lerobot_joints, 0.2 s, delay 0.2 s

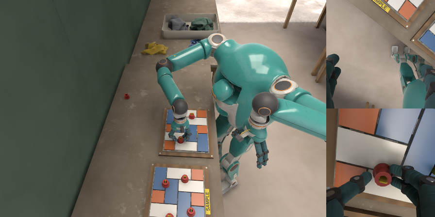R joints 89 26 -72 90 82 -88 -83, 429 35 49, 1 1 -100, -97 26 -1, 28, tips 0 -23 145, 12 22 147, -12 22 147. L joints 83 101 -43 121 -62 105 -43, 322 346 284, 0 0 -100, 0 -100 0, 126, tips 0 75 145, 12 -74 147, -12 -74 147. Torso joints 476. Base. Camera 782 627 995, -29 -63 -72, -89 46 -5
{"right_j1.pos": 89.4, "right_j2.pos": 26.3, "right_j3.pos": -72.4, "right_j4.pos": 90.5, "right_j5.pos": 81.8, "right_j6.pos": -88.4, "right_j7.pos": -83.3, "right_grip.pos": 22, "right_thumb_x.pos": 0.0, "right_thumb_y.pos": -22.8, "right_thumb_z.pos": 145.4, "right_index_x.pos": 11.5, "right_index_y.pos": 21.9, "right_index_z.pos": 146.5, "right_middle_x.pos": -11.5, "right_middle_y.pos": 22.4, "right_middle_z.pos": 146.9, "left_j1.pos": 83.0, "left_j2.pos": 101.0, "left_j3.pos": -43.4, "left_j4.pos": 121.0, "left_j5.pos": -62.3, "left_j6.pos": 104.5, "left_j7.pos": -42.7, "left_grip.pos": 100, "left_thumb_x.pos": 0.0, "left_thumb_y.pos": 75.1, "left_thumb_z.pos": 145.4, "left_index_x.pos": 11.5, "left_index_y.pos": -74.0, "left_index_z.pos": 146.6, "left_middle_x.pos": -11.5, "left_middle_y.pos": -74.0, "left_middle_z.pos": 146.6, "t1.pos": 475.6, "forward.pos": 0.0, "left.pos": 0.0, "turn_left.pos": 0.0}

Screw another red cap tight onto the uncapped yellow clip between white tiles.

{"right_j1.pos": 91.3, "right_j2.pos": 26.7, "right_j3.pos": -74.6, "right_j4.pos": 90.6, "right_j5.pos": 83.2, "right_j6.pos": -86.3, "right_j7.pos": -131.5, "right_grip.pos": 22, "right_thumb_x.pos": 0.0, "right_thumb_y.pos": -22.2, "right_thumb_z.pos": 145.4, "right_index_x.pos": 11.5, "right_index_y.pos": 21.1, "right_index_z.pos": 146.4, "right_middle_x.pos": -11.5, "right_middle_y.pos": 22.4, "right_middle_z.pos": 146.8, "left_j1.pos": 83.1, "left_j2.pos": 101.1, "left_j3.pos": -43.3, "left_j4.pos": 121.0, "left_j5.pos": -62.2, "left_j6.pos": 104.6, "left_j7.pos": -42.7, "left_grip.pos": 100, "left_thumb_x.pos": 0.0, "left_thumb_y.pos": 75.1, "left_thumb_z.pos": 145.4, "left_index_x.pos": 11.5, "left_index_y.pos": -74.0, "left_index_z.pos": 146.6, "left_middle_x.pos": -11.5, "left_middle_y.pos": -74.0, "left_middle_z.pos": 146.6, "t1.pos": 475.3, "forward.pos": 0.0, "left.pos": -0.1, "turn_left.pos": 0.0}
